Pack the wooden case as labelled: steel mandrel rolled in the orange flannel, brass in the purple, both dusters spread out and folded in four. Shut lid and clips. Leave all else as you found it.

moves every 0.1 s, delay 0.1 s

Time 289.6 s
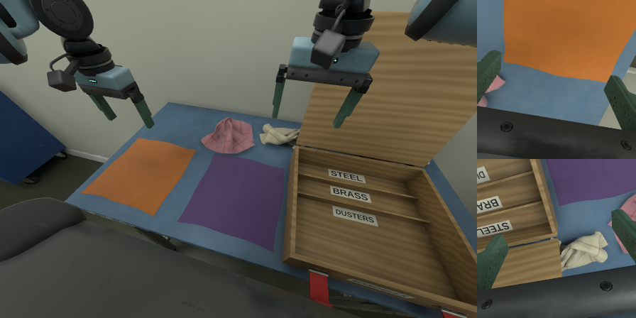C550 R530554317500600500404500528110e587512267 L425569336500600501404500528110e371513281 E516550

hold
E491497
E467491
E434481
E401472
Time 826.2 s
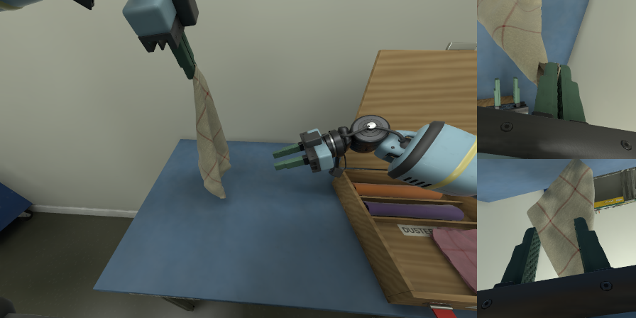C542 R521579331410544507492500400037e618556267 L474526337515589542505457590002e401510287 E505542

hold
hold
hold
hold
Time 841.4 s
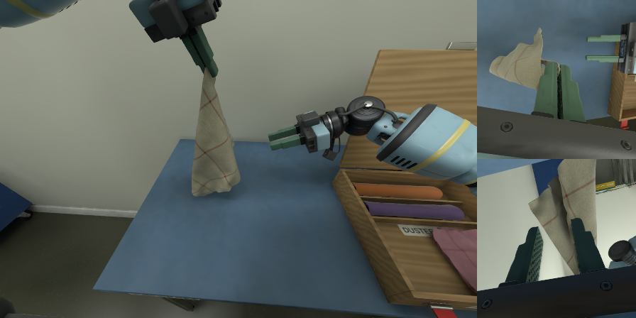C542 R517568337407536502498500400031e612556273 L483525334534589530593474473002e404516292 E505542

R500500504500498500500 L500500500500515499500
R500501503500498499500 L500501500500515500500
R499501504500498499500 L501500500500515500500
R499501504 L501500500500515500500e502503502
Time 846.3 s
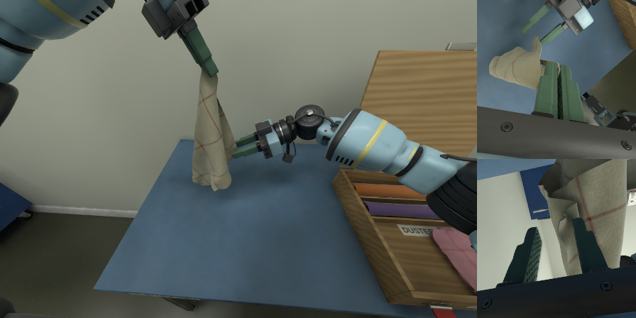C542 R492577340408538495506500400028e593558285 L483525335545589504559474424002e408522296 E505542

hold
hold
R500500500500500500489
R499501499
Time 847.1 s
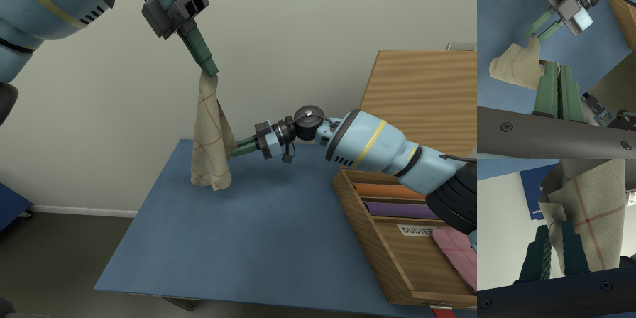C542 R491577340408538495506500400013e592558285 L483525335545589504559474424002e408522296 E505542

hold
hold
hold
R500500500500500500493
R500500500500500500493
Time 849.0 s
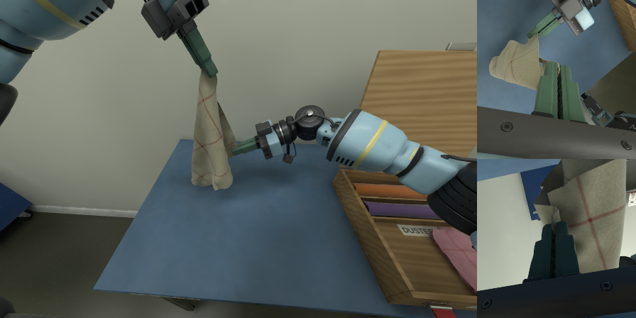C542 R492577339408539495506500400002e594557285 L483525335545589504563472427002e407522296 E505542

R511498496502501494500 L495502499494485500500
R512498495502501494500 L495502499493484500500
R512497494501501493500 L495502498493484500500
R512497494501500493500 L494503498493483500500
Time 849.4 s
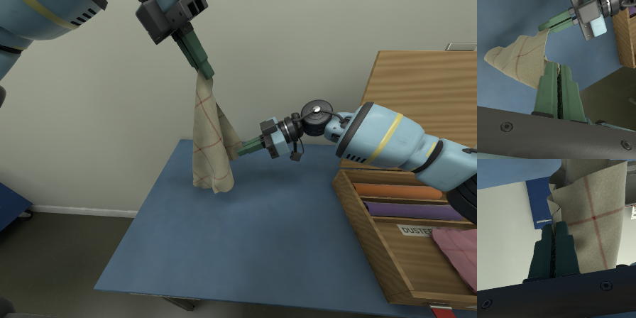C542 R496577338411546497504502400002e597553283 L481526334544590506575467443002e405522295 E505542

R512496494502500493500 L494503498493483501500
R512497494502501493500 L495503497492484501500
R513495493502501493500 L495503497493483501500e494496496
R514495492501501492500 L495504496494483501500e492496495
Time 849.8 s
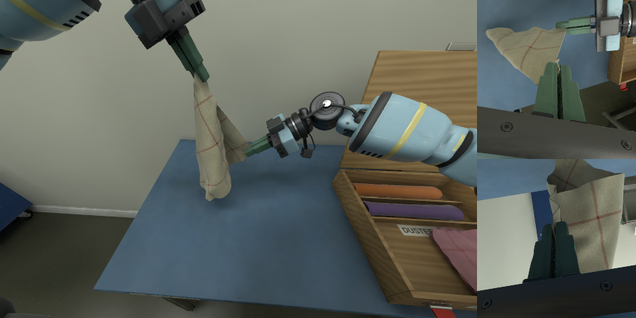C542 R502575335417555499503504400002e601547281 L479528333542591507587462468002e403521294 E505542

R513493491501501491500 L494504495494483501500e492497495
R513493491501501491500 L494504494494483501500
R514492490501501491500 L494504494494483501500
R514492490501501491500 L495504493494483501500
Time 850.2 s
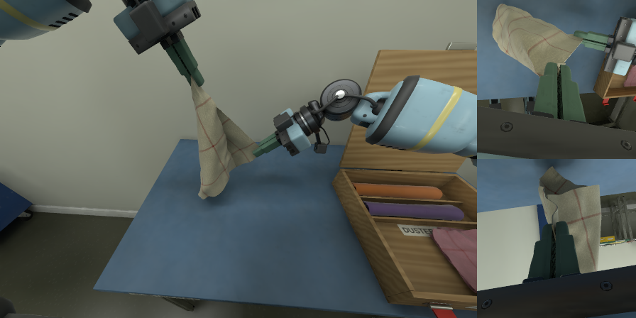C542 R507572331424565502502506400002e605539278 L476529331538592509592462495002e400520292 E505542

R514492490501501491500 L495505492494483502500
R513492489501501491500 L496505491494483502500
R513491489501501491500 L497505492494483501500
R512491489500501491500 L497505492494483501500e495494495
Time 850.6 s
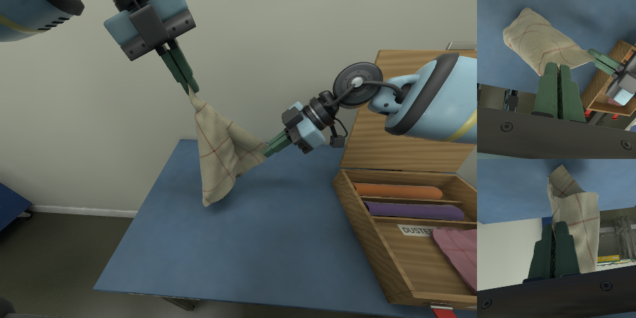C542 R513569326434575504502507400002e607531274 L474531328534593510591464522002e397519291 E505542

R511492488500500491500 L498505491494483502500
R511491488500500492500 L498505490494483502500
R511491488500501492500 L498506490495483502500
R511491489500501492500 L498506490495483502500
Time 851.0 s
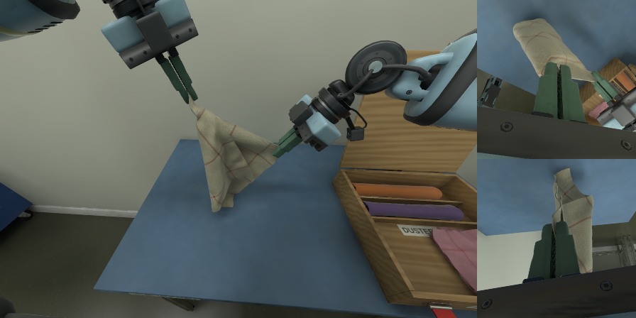C542 R518565321444583505502507400002e609524271 L473534324530595510582469547002e395518289 E505542

R510491488500500492500 L498506489494483502500
R509491488499500492500 L498507489494483503500
R509490487499501492500 L498507489494483503500
R509490486500501492500 L499507488494483502500e498494496
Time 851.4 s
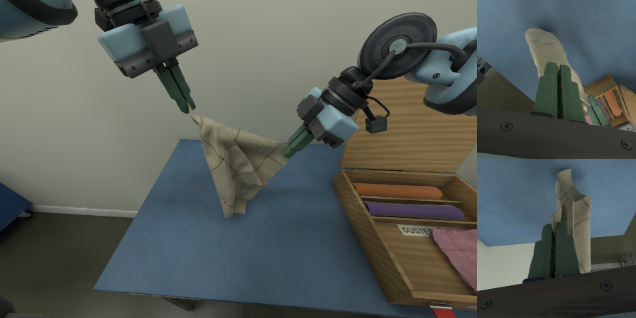C542 R523562316454589505502507400002e609519268 L473537320524596510568476569002e394517288 E505542

R508489486500501492500 L498507487495483502500
R507489485500500491500 L498508486495483502500
R506489485499500491500 L498508486494483502500
R506489484499501492500 L499509486494483503500
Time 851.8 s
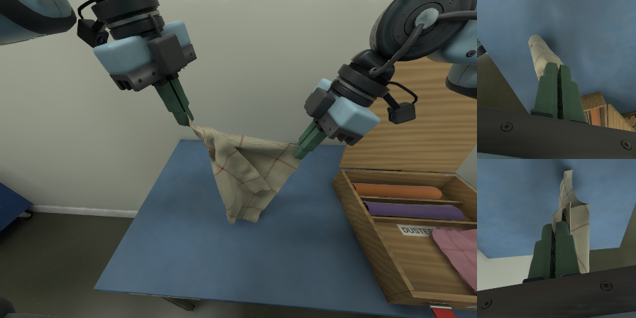C542 R526557310466594506501507400002e608513265 L472541314520598508548484586002e393515287 E505542

R506488483499501492500 L499509484495483504500
R505487482498501492500 L500510483495484503500e500494496
R504488483498501492500 L500509483495485503500
R503489484499500493500e496494499 L500508485496486503500
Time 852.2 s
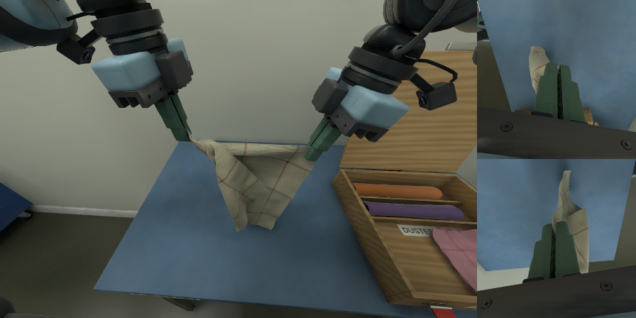C542 R528552303478597505501505400002e606507262 L472545307514599504526492596002e393513285 E505542

R502491487499500495500e498497500 L500507488497489502500
R502495491499500496500 L500505492497492501500
R501497496 L499503496
hold
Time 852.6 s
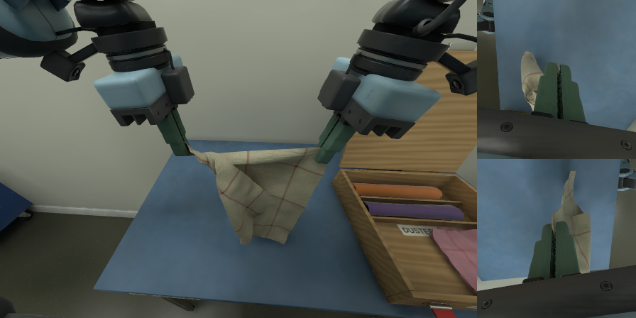C542 R530548297486599503501503400002e605504262 L472548302511599501509498600002e393512285 E505542

hold
hold
hold
L500500500
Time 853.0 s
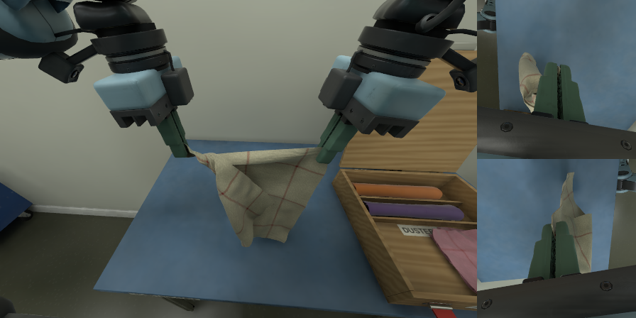C542 R530548297487599503501503400002e605504262 L472548302511599501508498600002e393512284 E505542

hold
hold
hold
hold
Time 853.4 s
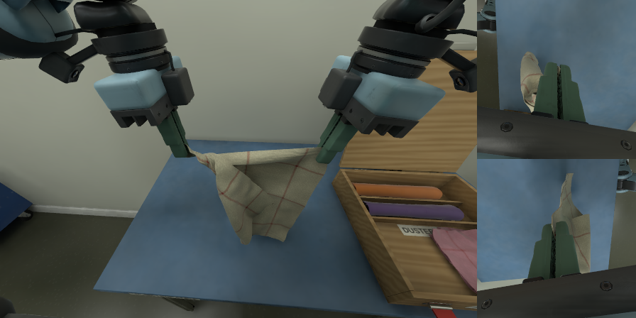C542 R530548297487599503501503400002e605504262 L472548302511599501508498600002e393512285 E505542

hold
hold
hold
hold
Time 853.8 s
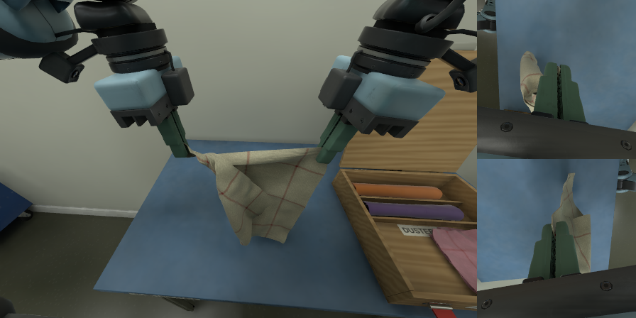C542 R530548297487599503501503400002e605504262 L472548302511599501508498600002e393512285 E505542

hold
hold
R500498502501498500500 L500503502500500499500
R499495504502495501500 L500505505500500497500
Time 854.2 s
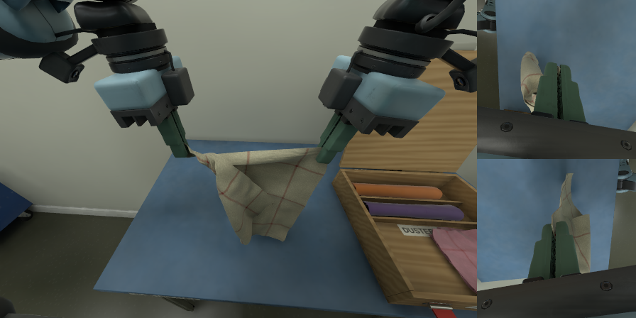C542 R530548297487599503501503400002e605504262 L472548302511599501508498600002e393512285 E505542

R498493507503491501500e500507506 L500508507499500495500
R498492509505488501500e501512509 L500511509499499493500
R497491511506486501500 L500513511499499492500
R496490511506484502500 L500513511499500492500
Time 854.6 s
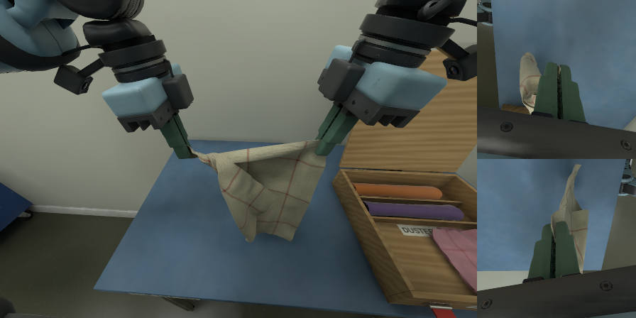C542 R529545300485599506513508401002e605507264 L472551304518598500508499600002e390516285 E505542

R496490511506484502500 L501512511500500491500
R496490512506484502500 L501512511500500491500
R495491512507484501500 L501512511499500491500
R495492511508485500500 L501512511499500492500
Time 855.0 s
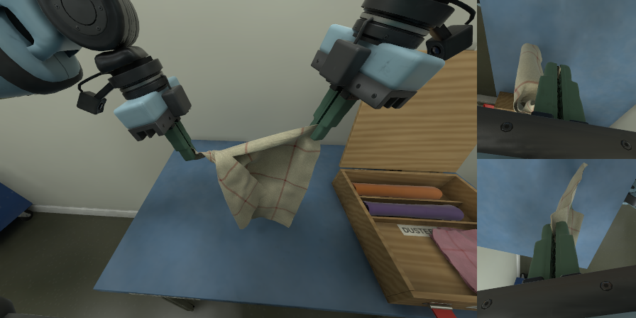C542 R527541305480597511535518408002e604508266 L473556309531595499508499600002e385523285 E505542

R494493511508485499500 L501511511499500492500
R494492511508485499500 L501510510499500492500
R493492511508485500500 L501510510499500492500
R493493511509485500500 L501510509499499492500
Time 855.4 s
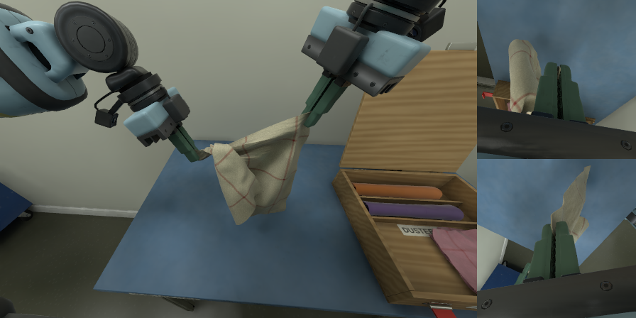C542 R524537310477596518558528423002e601509268 L473562314544590497508500600002e381531285 E505542

R492493510509485500500 L502510509499499492500
R491493510509485499500 L502510510500500492500e493511497
R491494510509485499500 L502510510500500492500e495510498
R491494510509485500500 L501509509499500493500e495510498
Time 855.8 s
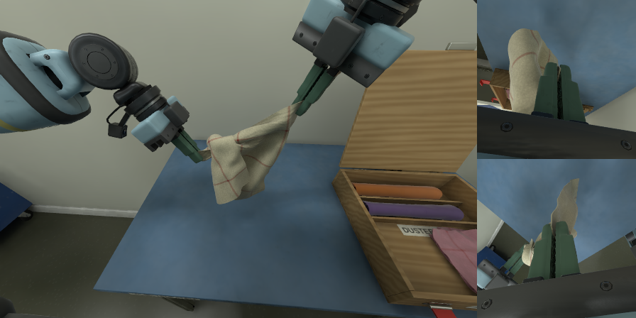C542 R521535314473593524571536440002e600510270 L474565318553585496508500600002e379535284 E505542

R491494510509485500500 L501509509499500493500
R491494510508485499500 L502509509499500492500
R490495510509486499500 L502508510499500492500
R490495510509486499500 L501508510499500492500
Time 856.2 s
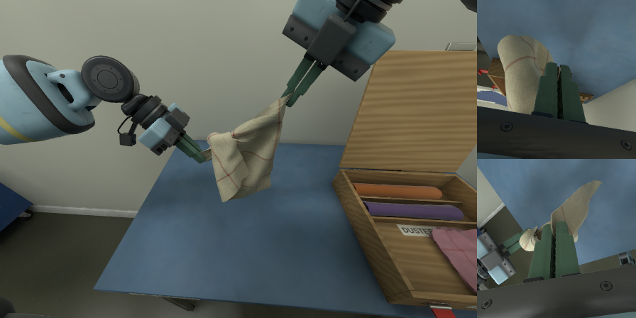C542 R517532319468590530583541463002e598511272 L475569322563578495509500600002e377540283 E505542

R490495510510486497500 L502508509499500492500
R490495510510487496500 L503508510500499492500
R490496509511487496500 L503507510500499492500
R490496510511487496500 L503507510499500491500
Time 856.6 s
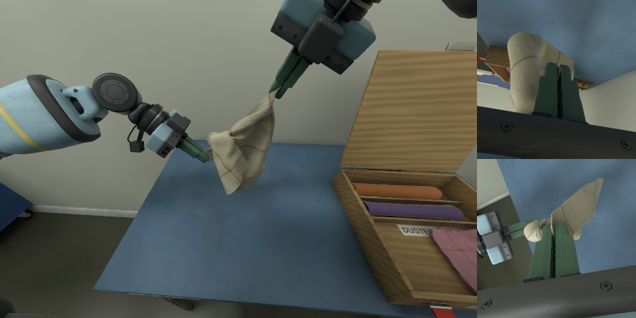C542 R512531323465587536590542487002e595512274 L476572326572570494509500600002e376546283 E505542

R490496510511487496500 L504507509499500491500
R489496510510488496500 L505507509499500492500
R489496510510488496500 L505506509499500492500
R488496510511487495500 L506506510500499492500
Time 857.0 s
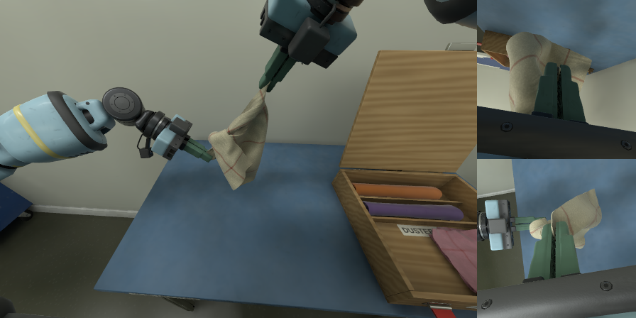C542 R508529328463583542593536511002e593512276 L478575330580560493509501600002e377552284 E505542

R488497509511487495500 L506506509500499492500
R488497508511487496500 L506506509499500492500e504512502
R489497508510488496500 L505505509499500492500e504510502
R490497508509489497500 L505504508500499493500
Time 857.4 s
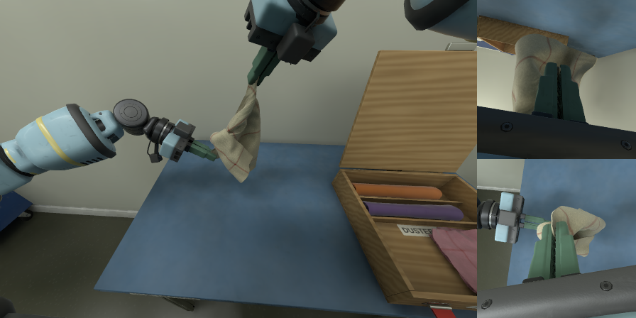C542 R503528332460578548591526534002e590513278 L481578334587549492509500600002e379558285 E505542

R491498506507492498500 L504503506500499494500
R494499504504495498500 L503502504499500496500
R497499502502497499500
hold
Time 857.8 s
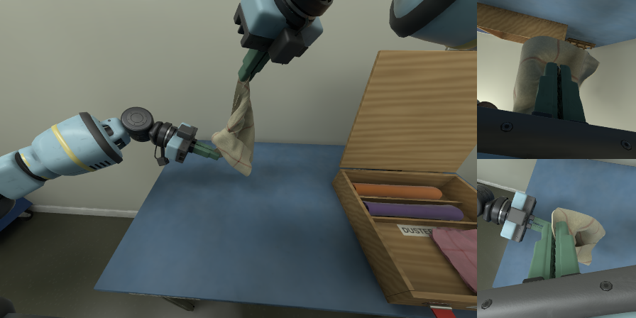C542 R499527335457575551587518547002e588514279 L482579337591541492508500600002e380562285 E505542

hold
hold
hold
L500501500501500500528
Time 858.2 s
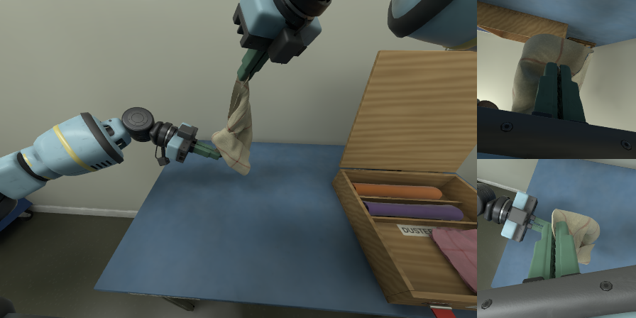C542 R498527335456574551586518548002e588514279 L482579337591541492508501600002e380562285 E505542

hold
L500500500500500500500
hold
hold
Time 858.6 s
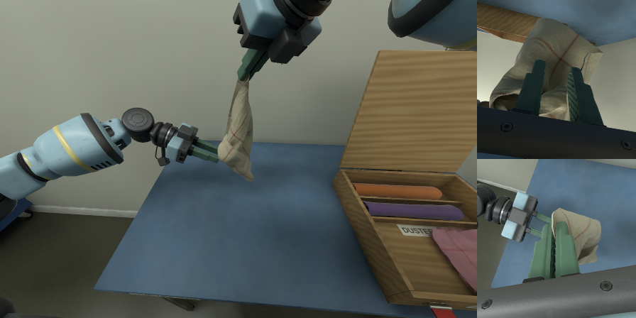C542 R498527335456574551586518548002e588514279 L482579337591541492508500600030e380562285 E505542

hold
L499500500500500500514
L495498500
L490496501
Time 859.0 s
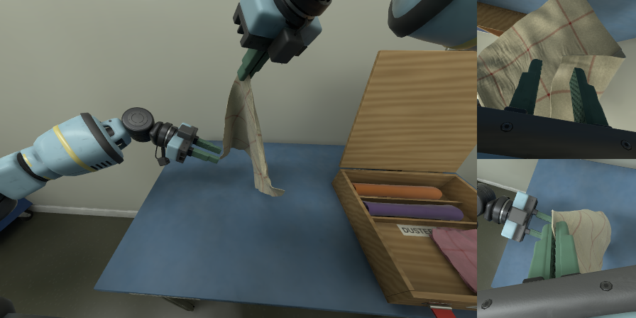C542 R498527335456574551586518548002e588514279 L482579337591541492508500600038e380562285 E505542

L484495502
L478495502500500500496
L472495502
L471496502500500500496e488495490
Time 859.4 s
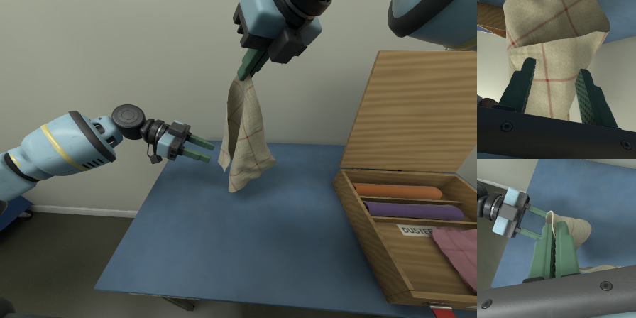C542 R498527335456574551586518548002e588514279 L476577338591541493508500600040e377561283 E505542

Re500497498 L474498502
L481499502
L491500500
L498500500
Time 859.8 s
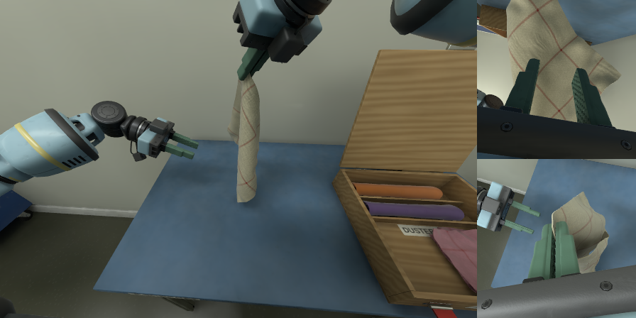C542 R498526335456574551586518548002e588513279 L464575339591541493508500600036e372560278 E505542

hold
hold
hold
hold
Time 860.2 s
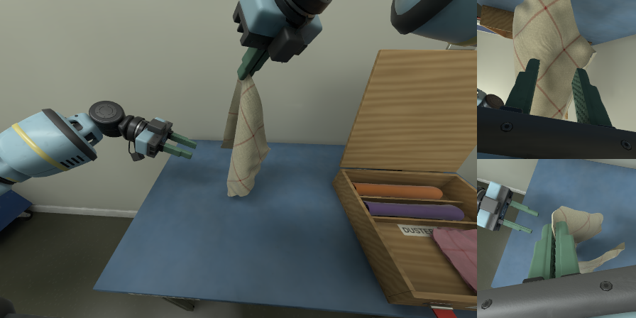C542 R498526335456574551586518548002e588513279 L464575339591541493508500600036e372560278 E505542

hold
hold
hold
hold
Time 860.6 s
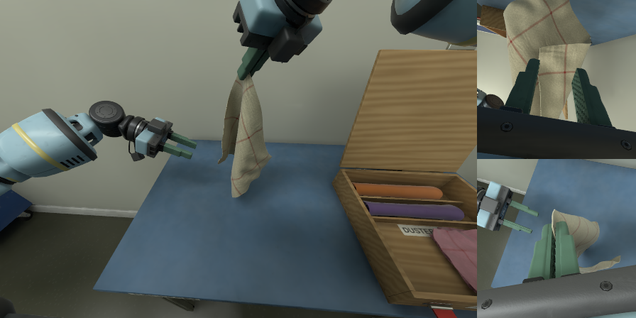C542 R498526335456574551586518548002e588513279 L464575339591541493508500600036e372560278 E505542

hold
hold
hold
hold
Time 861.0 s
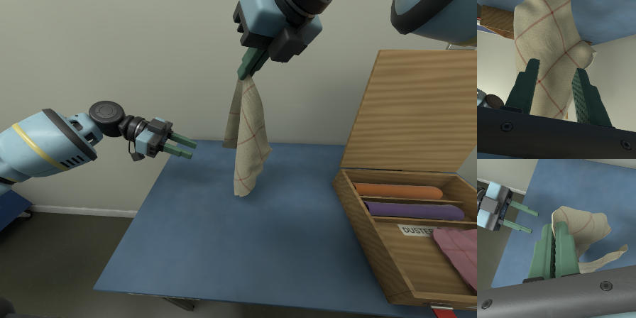C542 R498526335456574551586518548002e588513279 L464575339591541493508500600036e372560278 E505542

hold
hold
hold
hold
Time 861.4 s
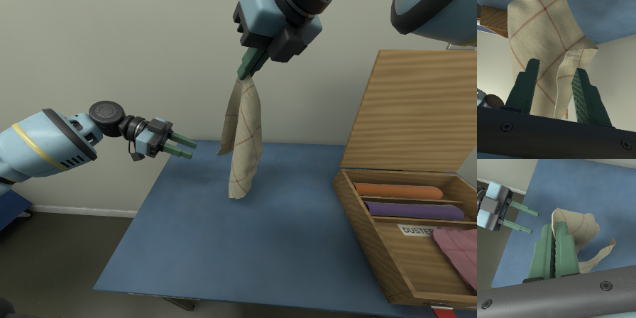C542 R498526335456574551586518548002e588513279 L464575339591541493508500600036e372560278 E505542

hold
hold
hold
hold
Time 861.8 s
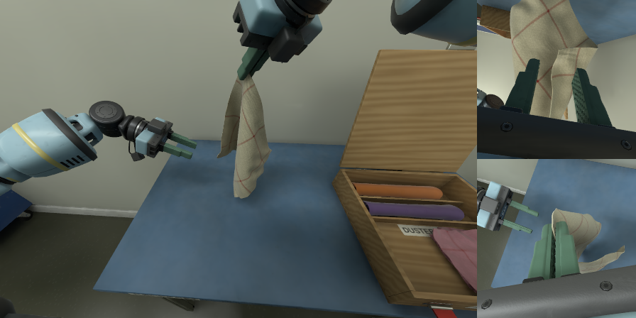C542 R498526335456574551586518548002e588513279 L464575339591541493508500600036e372560278 E505542

hold
hold
hold
hold
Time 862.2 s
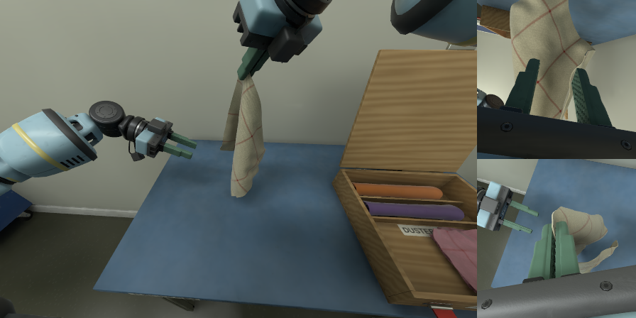C542 R498526335456574551586518548002e588513279 L464575339591541493508500600036e372560278 E505542

hold
hold
hold
hold
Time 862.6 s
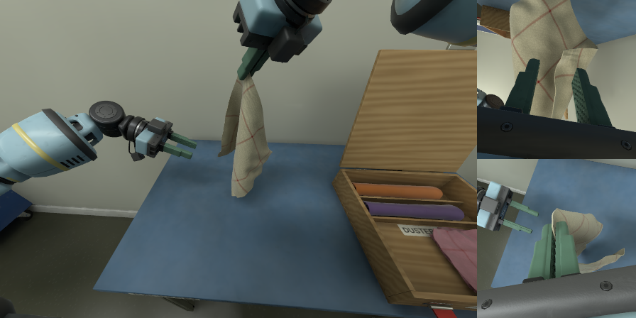C542 R498526335456574551586518548002e588513279 L464575339591541493508500600036e372560278 E505542

hold
hold
hold
hold
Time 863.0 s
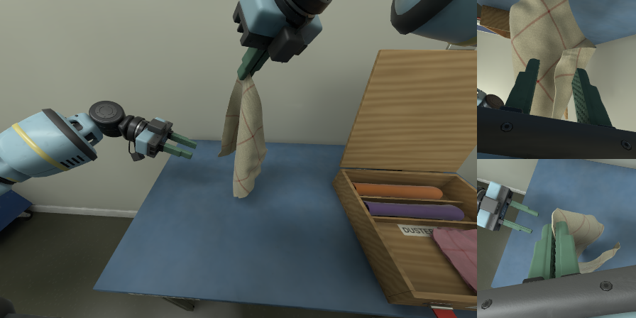C542 R498526335456574551586518548002e588513279 L464575339591541493508500600036e372560278 E505542

hold
hold
hold
hold
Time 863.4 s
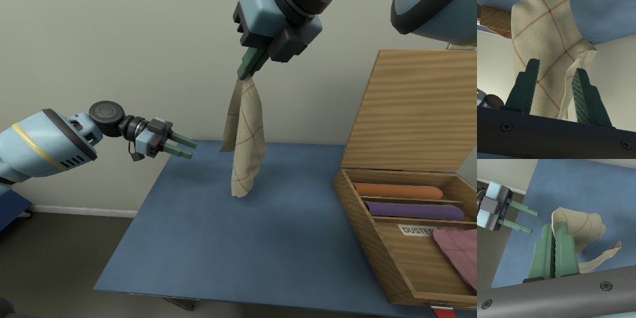C542 R498526335456574551586518548002e588513279 L464575339591541493508500600036e372560278 E505542

hold
hold
hold
hold
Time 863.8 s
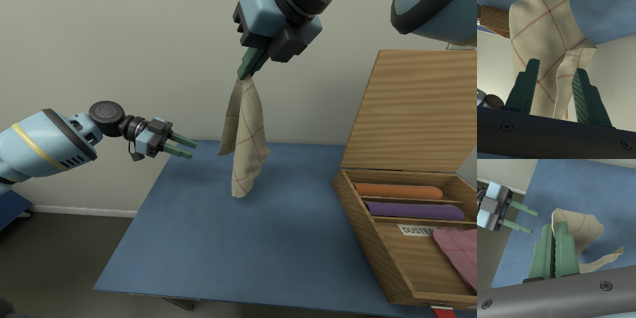C542 R498526335456574551586518548002e588513279 L464575339591541493508500600036e372560278 E505542

hold
hold
hold
hold
